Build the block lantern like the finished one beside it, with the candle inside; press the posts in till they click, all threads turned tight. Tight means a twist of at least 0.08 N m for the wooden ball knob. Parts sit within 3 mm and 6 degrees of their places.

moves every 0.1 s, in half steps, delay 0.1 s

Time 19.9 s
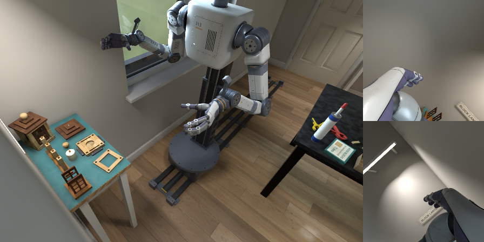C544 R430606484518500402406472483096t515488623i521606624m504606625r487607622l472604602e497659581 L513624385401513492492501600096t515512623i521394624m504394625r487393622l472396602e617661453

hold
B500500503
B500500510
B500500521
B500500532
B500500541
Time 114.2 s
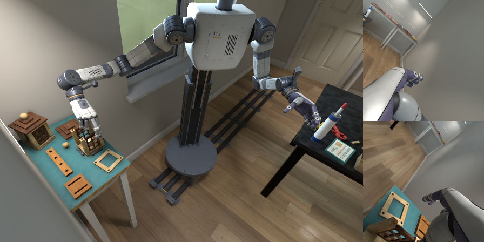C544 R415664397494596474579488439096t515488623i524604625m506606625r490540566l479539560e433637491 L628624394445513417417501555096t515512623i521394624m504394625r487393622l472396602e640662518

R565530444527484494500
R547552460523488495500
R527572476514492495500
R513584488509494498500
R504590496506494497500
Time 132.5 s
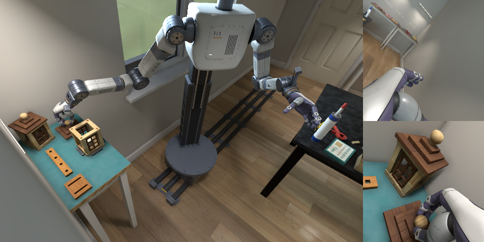C544 R368688431501600499400501510021t516528624i523564625m506564625r490543556l478542551e452654489 L628624394445513417417501555096t515512623i521394624m504394625r487393622l472396602e640662518

R501506501501620499500
R500506500501620499500
R501506499503620497500
R503504500503618497500
R503504500501582499500
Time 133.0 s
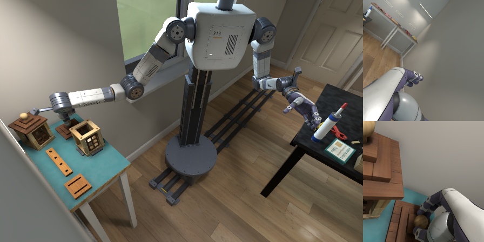C544 R368688431500600499456501590020t516528624i523564625m506564625r490543556l478542551e449648458 L628624394445513417417501555096t515512623i521394624m504394625r487393622l472396602e640661518

R503504500501540499500t500510497
R503504500501510499500
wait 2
R500502500t500506499i500497499m500497499
Rt500501500i500499500m500499500
R501498501t500498500i500502500m500502500
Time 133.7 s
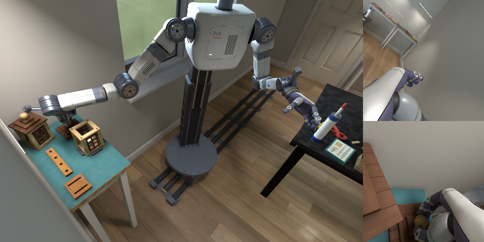C544 R368688431500600500482500598021t516528624i524564625m506564625r490543556l478542551e444640449 L628624394445513417417501556096t515512623i521394624m504394625r487393622l472396602e640661518

R501498501500492500500t500497500i500504500m500504500
R500498500500456500500m500503500
R500500500500414500500e534564580
R501500501500388500500i500503500m500501500r500498502l500499502
R501498501500382500500m500501500r500499504l500499503
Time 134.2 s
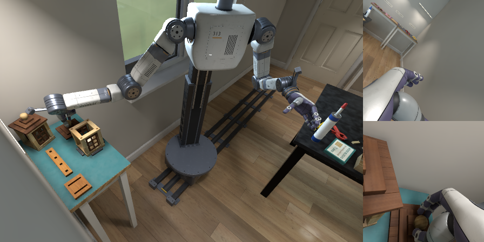C544 R368688431501600500455501589028t516525624i524567625m506568625r490543556l478542551e448646456 L628624393445513418417501556096t515512623i521394624m504394625r487393622l472396602e640661518

R501498501500382500500t499500500m500501500r500498507l501498506
R500500500499382501500t499499500l500499504e512520624
R500500500499384501500m501501500r500500504l500500502
R499500501499384501500r500500502l500500502
R499500501497382500500r500500502
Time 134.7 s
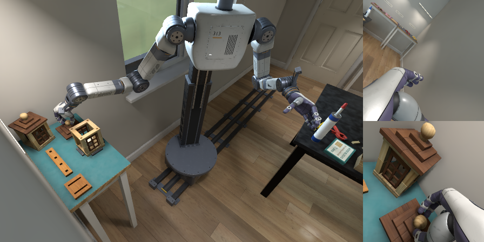C544 R369688431500600501400500509030t515524624i524570625m506569625r490541563l478540556e452655486 L628624394445513418417501556096t515512623i521394624m504394625r487393622l472396602e640661518

R497498500497386500500
R497498500497388500500r500500502l500500502
R497498500499396499500r500499501
R497496500497428500500r500499501
R496496498497466500500l501499501
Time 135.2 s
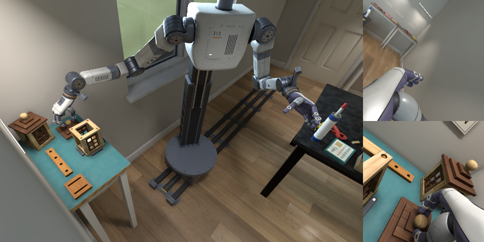C544 R369688431500600502437501422031t515524624i524570625m507570625r490541566l478540559e443643506 L628624394445513418417501556096t515512623i521394624m504394625r487393622l472396602e640661518

hold
hold
hold
Rt500504500i500495500m500495500
hold
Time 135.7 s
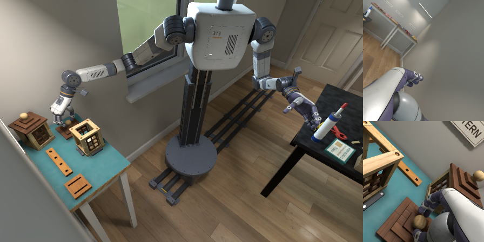C544 R369687431500600500449500414031t515524624i524570625m507570625r490540566l479539560e440641506 L628624394445513417417501556096t515512623i521394624m504394625r487393622l472396602e640661518

Ri500495500
Rt500498500i500495500m500495500
Ri500499500m500495500
Rt500501500i500499500m499500500
Rt501507499i499498499m499500499r500500499l500500499
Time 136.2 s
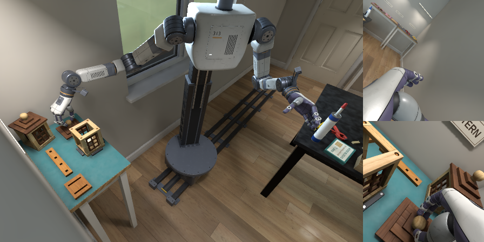C544 R369687431500600500449500414024t515524624i524564626m507563626r490540566l479539560e440641506 L628624394445513417417501556096t515512623i521394624m504394625r487393622l472396602e640661518

Rt501511498i499496499m500500499r500500497l500500497
R500502500t500505499i499497499l501500497
R497506500t500504499i500496499m500498499r500500497
R497508500500514500500t500505499m500497499r500500497l501501497
R499506501500552500500t501507499i499495499
R500506500500588500500t501509498r500500497l500500498
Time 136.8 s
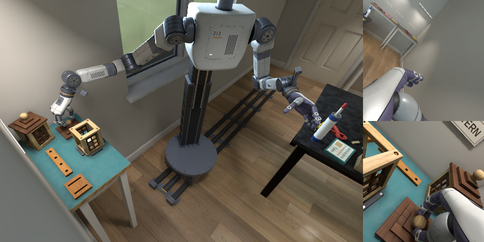C544 R368688431500600500447500415022t515526624i524564625m506563624r490540562l479539556e441641506 L628624394445513417417501556096t515512623i521394624m504394625r487393622l472396602e640661518

R500504500500610500500t501510498i499495498m500497499r500500497l500500498e551560449
R500504500499616501500i499494498l500500498
R499504499499618501500t502510498r500501498l500501498
R499504499501618501500
R499504499501620501500
